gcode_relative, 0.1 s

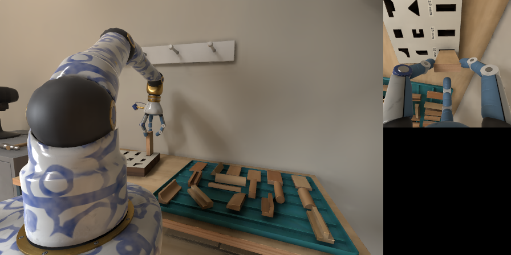R 626 229 147, -1 7 -100, 96 -29 -3, 48, tips 0 -35 146, 31 18 147, -22 13 144. Base. Camera -145 -261 314, 93 35 -15, 35 -93 3

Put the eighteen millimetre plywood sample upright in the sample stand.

G91 G1 X0.2 Y0.1 Z-0.9 A0.0 B0.0 C0.0 S33.2
